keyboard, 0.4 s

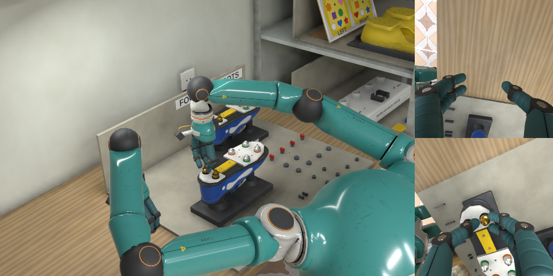R -52 895 1392, 1 100 0, -46 1 89, 14, tips 0 -16 146, 12 15 147, -12 15 147. L -219 899 1138, 1 100 1, -82 0 58, 62, tips 0 40 145, 12 -39 146, -12 -39 147. Base. Camera 1076, -3 50 86, 100 5 0

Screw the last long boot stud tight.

R> d1 w1 q39
